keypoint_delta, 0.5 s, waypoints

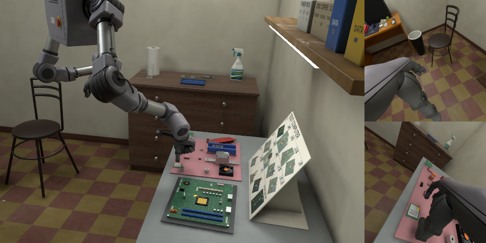R 22 667 1215, 0 100 0, 30 0 96, 31, tips 15 15 109, 24 78 110, 5 44 74, -11 40 66, -27 37 60. L -476 574 1820, 29 92 25, 95 -27 -13, 96, tips 15 12 123, 26 -105 124, 5 -106 125, -16 -106 122, -40 -102 103. Base. Camera 713, 2 38 93, 100 -4 0

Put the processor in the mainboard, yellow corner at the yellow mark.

R494545504498499500498500500t500500501i500500500m500500500r500500500l500500500 L500500500 B500500500
